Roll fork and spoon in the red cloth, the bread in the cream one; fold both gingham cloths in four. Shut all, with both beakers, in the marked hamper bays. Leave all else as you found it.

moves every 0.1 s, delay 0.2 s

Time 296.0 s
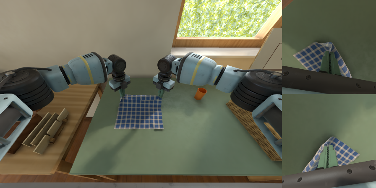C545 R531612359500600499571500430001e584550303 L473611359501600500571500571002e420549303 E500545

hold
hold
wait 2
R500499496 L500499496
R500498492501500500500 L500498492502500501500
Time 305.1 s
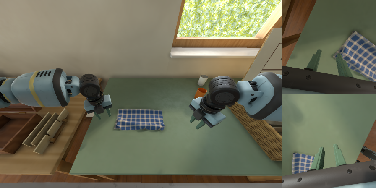C545 R564609309500600500542500409025e631544271 L452617324501600499594500535049e386545287 E500545

L499506496497486495500
L499506496496486495500
L500506496496486495500
L500506497497485495500
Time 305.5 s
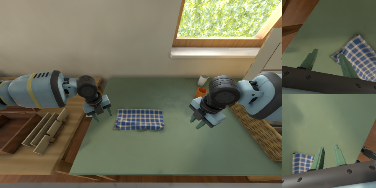C545 R564609309500600500542500409025e632544271 L452618323507600496587496549060e384546285 E500545

L500506497497485495500
L499506497496486494500
L499506497496486494500e493503493
L499506497497486495500
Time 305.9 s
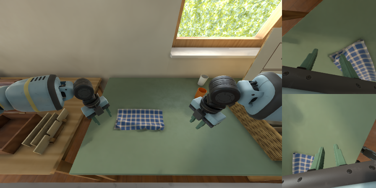C545 R564609309500600500542500409025e632544271 L452621321515599493574493567060e381549282 E500545

L500505498497485495500
L500506497496486495500
L499506497496486495500
L499506498497486495500
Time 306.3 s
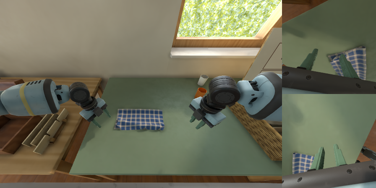C545 R564609309500600500542500409025e632544271 L451624320526596492554492584060e378551279 E500545

L500505498497486495500
L499505497496485495500
L499506498496485495500
L499506498497486494500
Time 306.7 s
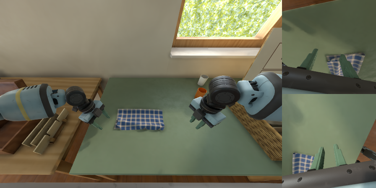C545 R564609309500600500542500409025e632544271 L451626319535593494535494594060e375554275 E500545

L500506498497486494500
L499505498497486495500e494501492
L499504498497488496500
L499503499498491497500
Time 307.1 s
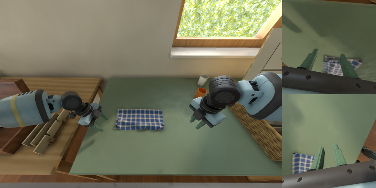C545 R564609309500600500542500409025e632544271 L451628318544590497513497599060e371556271 E500545

hold
hold
L500500500500500500500
hold
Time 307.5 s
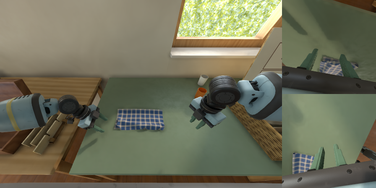C545 R564608309500600500542500409025e632544271 L451630318548588500500500600060e370556269 E500545

R499500500500500500506 L500500500500500500510
R493501502500501501500
R485502504500503501500 L499500499
R477502506499504501500
R471502507499505501500 L498501499
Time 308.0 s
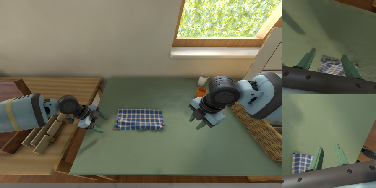C545 R563609309499600500541500409031e631544272 L451630318548588500500500600070e370556269 E500545

R468503508500505502500e478499523 L498501499
R468504507500505502500e477499522 L498500499
R468504507500505502500e477500521 L498499500
R468504507500505502500 L497501499
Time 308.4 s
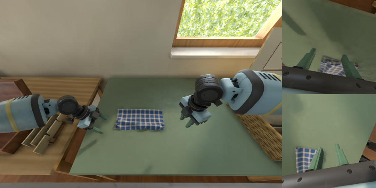C545 R553610312498600499535500406031e623544281 L450630317548588500500500600070e369556268 E500545

R469502508500505502500
R468502508500505502500 L498500499
R468503508499505502500 L498499499
R468504508500505502500 L498500499
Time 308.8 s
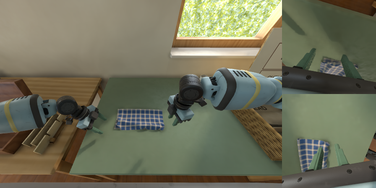C545 R538612315495600499527501404031e613545290 L449630317548588500500500600070e369557267 E500545

R469503508500506502500e475501514 L498500499
R469503508500506502500 L498500499
R468503508500505502500 L498499499
R468503508500505502500 L498500499
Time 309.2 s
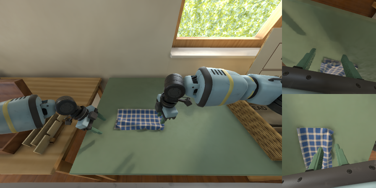C545 R524613318492600499520500402031e602546297 L448630317548588500500500600070e368556267 E500545

R469503508500505502500 L498500499
R468503508500505502500 L498500499
R468503508500505502500e472502508 L498500499
R468503507500505502500e472502507 L498500499
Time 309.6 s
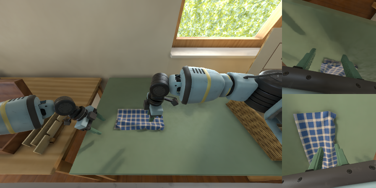C545 R510614322489599499512500401031e590549301 L447630316548588500500500600070e368556266 E500545

R469503508500505502500e471503506 L498500499
R468504508500505502500 L498500500
R469506507500504502500 L498500500
R470510505500502501500 L498501499
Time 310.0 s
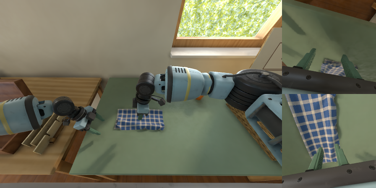C545 R496615325487599499504500400031e578550304 L446630316548588500500500600070e367556265 E500545

R471512505 L498500499
R471514505 L498500499
R471514505 L498500499
R472514504e469507497 L498500499499500500500
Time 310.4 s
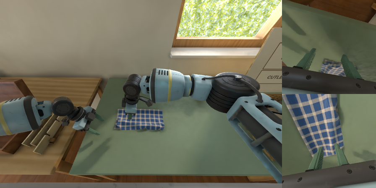C545 R483619327485599500500500400031e565554305 L445630315548588500500500600070e367556264 E500545

R477511503
R483508503 L499500500
R491504502
hold
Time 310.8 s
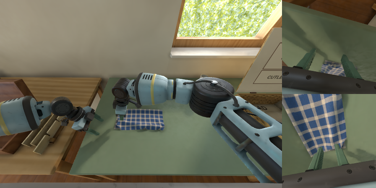C545 R471625329485599500501500400031e552557304 L445630315548588500500500600070e367556264 E500545

R500500500
hold
hold
R501502498
R502504496
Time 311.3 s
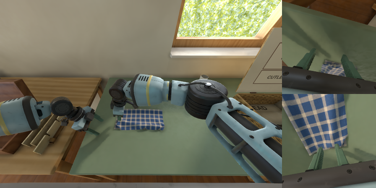C545 R469626329485599500501500400031e549558304 L445630315548588500500501600070e367556264 E500545

R502506495
R503507494500501500500
R502509495
R501510497
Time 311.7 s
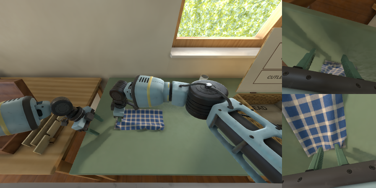C545 R469628328485599500501500400031e550559304 L445630315548588500500501600070e367556264 E500545

R500511499
R500511500
R500509500
R500506500
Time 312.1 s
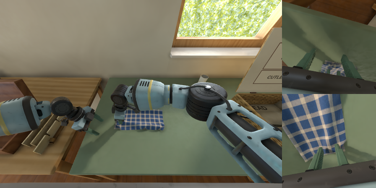C545 R470632327485599500500500400031e551561303 L445630315548588500500501600070e367556264 E500545

hold
R500501500
hold
hold
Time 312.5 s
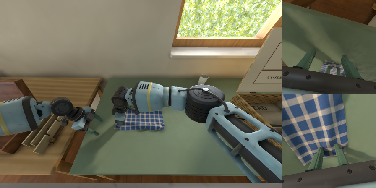C545 R470635327485599500500500400031e550563303 L445630315548588500500501600070e367556264 E500545

R500500500500500500497
R500500500500500500496
R500500500500500500508
R500500500500500500497
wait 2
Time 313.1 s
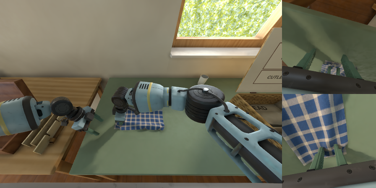C545 R470635327485599500500500400030e550563303 L445630315548588500500501600070e367556264 E500545

R500500500500500500497
hold
R500500500500500500497
hold
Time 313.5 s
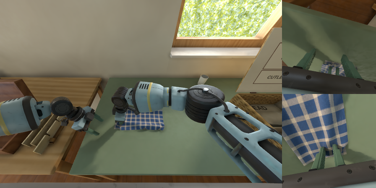C545 R470635327485599500500500400021e550563303 L445630315548588500500501600070e367556264 E500545

R500500500500500500497
hold
R500500500500500500497
hold
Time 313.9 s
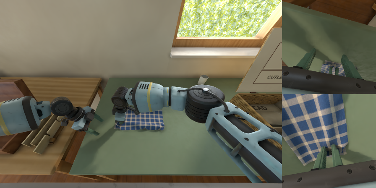C545 R470635327485599500500500400015e550563303 L445630315548588500500501600070e367556264 E500545

R500500500500500500497
hold
R500500500500500500497
hold
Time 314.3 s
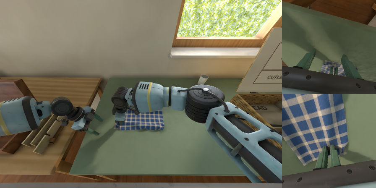C545 R470635327485599500500500400009e550563303 L445630315548588500500501600070e367556264 E500545

R500500500500500500497
hold
hold
hold
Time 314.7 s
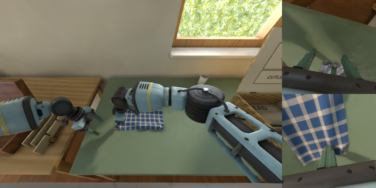C545 R470635327485599500500500400000e550563303 L445630315548588500500501600070e367556264 E500545

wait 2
R500499500498500501500
R500498500495500502500
R501496501492500503500
R501495501491501503500
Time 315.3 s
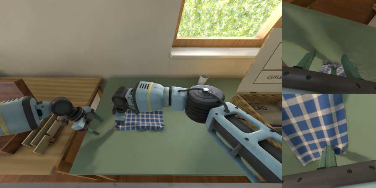C545 R470634327484599498500498400000e550563303 L445630315548588500500501600070e367556264 E500545

R501495501490501503500
R501495500490500503500
R500494501490500504500
R501494501490501503500
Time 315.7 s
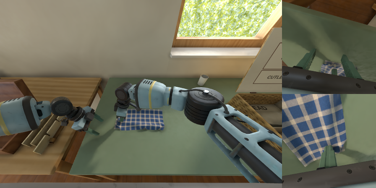C545 R471632327480597485499484401000e551565303 L445630315548588500500501600070e367556264 E500545

R501494501490501503500
R500494501491501504500
R501494501491501504500
R501494501491500503500
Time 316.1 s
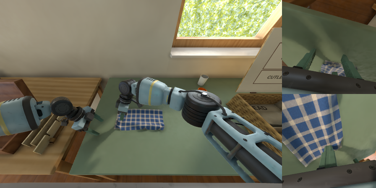C545 R471630327476593472499471404000e549567302 L445630315548588500500501600070e367556264 E500545

R500495501492500502500
R500497501494500502500
R500498500
R500499500499500500500
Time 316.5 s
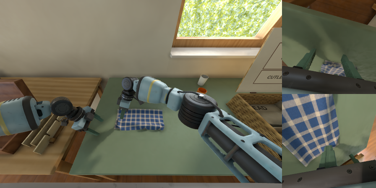C545 R471627328471587460501458409000e547569301 L445630315548588500500501600070e367556264 E500545

hold
hold
R500500500501497500528e498496500 L499500499500500500510
R500501500503493500500e495494500
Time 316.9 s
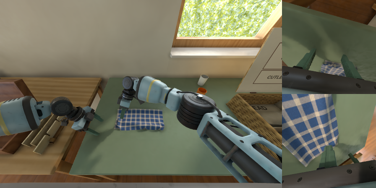C545 R471627328471586458501456410000e545569301 L445630315548588500500501600070e367556264 E500545

R499501499505489501500 L498500498
R499501499506487501500 L497500498
R499500500506486501500 L496499498
R499500500506485500500 L497499497
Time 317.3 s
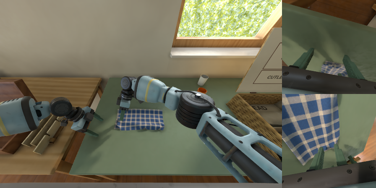C545 R471627328475588459512461409028e544567301 L444630314548588500500500600080e366556263 E500545

R499500500506485500500 L497500497
R499500499506485501500 L497500498
R499501500506486501500 L497500498
R499501500506486501500 L497500498
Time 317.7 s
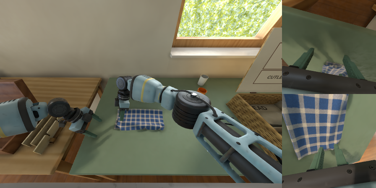C545 R471627327483591463533469411028e540566300 L443630313548588500500500600080e365556261 E500545

R499500500506485501500 L496500498
R499500499506485500500 L497500498
R499500500506486500500 L497499497
R498500500505486501500 L497499497
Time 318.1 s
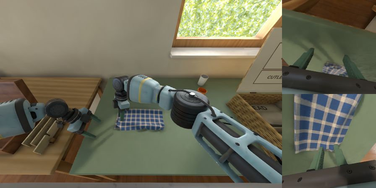C545 R470628327489594468552478418028e538565300 L441630313548588500500500600080e365556260 E500545

R499501500506485501500e497494501 L497500498
R499501500506485501500 L497500498
R498500500506486501500 L497500498
R498500500506486501500 L497500498
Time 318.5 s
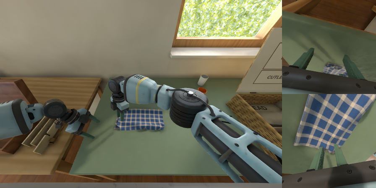C545 R470628327495597475569485429028e537563299 L440630312548588500500500600080e364556259 E500545

R498500501506485500500 L497500498501500499500
R499500501506485500500 L497500497
R498500500506486501500 L496500497500500500500
R498500500506486501500 L496499498
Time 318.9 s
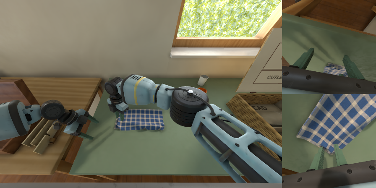C545 R469628328499598482583491445028e536562299 L439629311548587500500500600080e363556257 E500545

R498500501506485501500 L497499498
R498500501506485501500 L497500498
R498500500505486501500 L497500498
R498500500505486501500e501494502 L497500498
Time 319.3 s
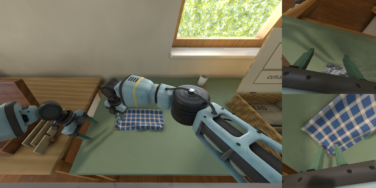C545 R468628328500600491593497464028e537561300 L437629310548588500500500600080e362555255 E500545

R498500501505488500500 L498500498
R498500500504491500500 L498500498
hold
hold
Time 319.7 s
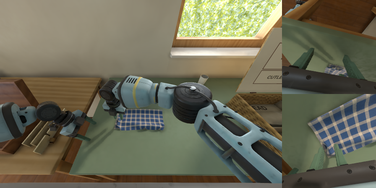C545 R467628328501600499598499483028e538559300 L436629309548588500500500600080e362555254 E500545

hold
R500502501
R500505500
R500509499
R500511499500499501500
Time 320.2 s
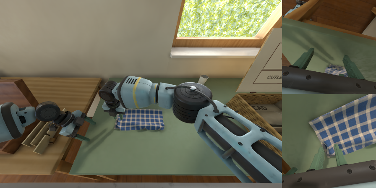C545 R467628328500600500599500485028e538559301 L436629309548588500500500600080e361555253 E500545

R500511499
R500511499
R500509499
R500507499
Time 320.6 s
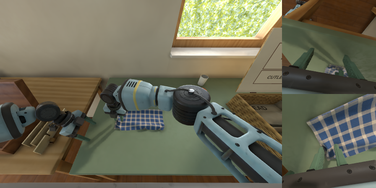C545 R467632328500600500599500486028e538562300 L436629309548588500500500600080e361555253 E500545

hold
hold
hold
R500500500500500500490
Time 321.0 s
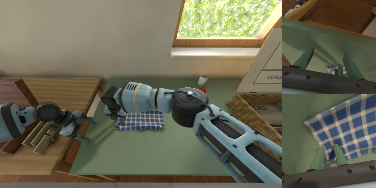C545 R467635327500600500599500486028e538563300 L436629309548588500500500600080e361555253 E500545

R500500500500500500472
hold
hold
hold
hold
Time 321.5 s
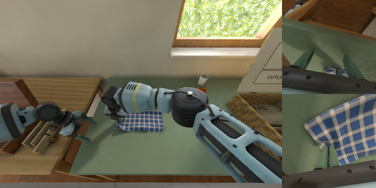C545 R467635327500600500599500486002e538563300 L436629309548588500500500600080e361555253 E500545

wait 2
R500499501499501502500
R500498501498501504500
R501496500496501506500
R501495500495501508500
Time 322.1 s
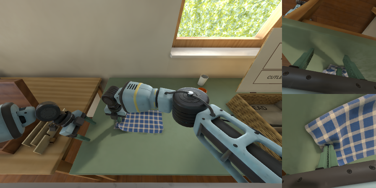C545 R467635327498600499599501485001e538563300 L436629309548588500500500600080e361555253 E500545

R502495501494501509500
R501495500494501509500
R501494500495501508500
R501494501495502508500
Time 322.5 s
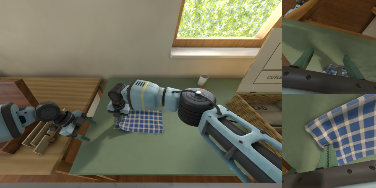C545 R467633328488599493598511483001e544565301 L436629309548588500500500600080e361555253 E500545

R501494501494502508500
R501494500494501509500
R502494501495501509500e514503501
R502494501495501508500
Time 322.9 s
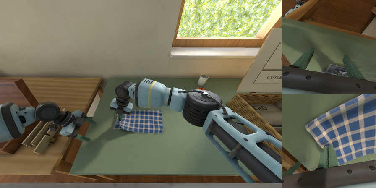C545 R468630328474595484595522479001e550567302 L436629309548588500500500600080e361555253 E500545

R501493501494502508500
R501495500494502508500
R502495501496501507500
R501496501497501506500
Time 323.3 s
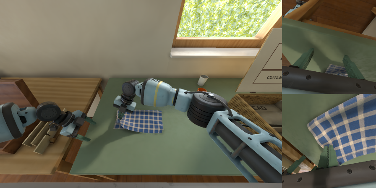C545 R468628328462590477591532475001e555569302 L436630309548588500500500600080e361555254 E500545

hold
R500500500499500501500
hold
hold
